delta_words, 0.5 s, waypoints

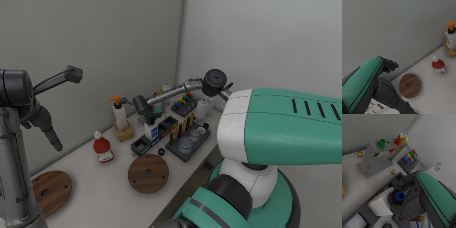R -65 617 588, 1 100 0, 39 0 92, 31, tips 16 23 125, 26 69 126, 6 69 125, -10 43 56, -22 42 51. L -288 328 255, 1 100 0, 74 0 -67, 96, tips 15 12 123, 21 -106 124, 4 -106 125, -13 -107 122, -28 -104 102. Base. Camera 800, 5 69 72, 100 -7 0

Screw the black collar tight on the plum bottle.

R up 26 near 1 tipaway 0 open 12t500493500i502507500m500507500r500499501l500499501 L right 0 B500500500
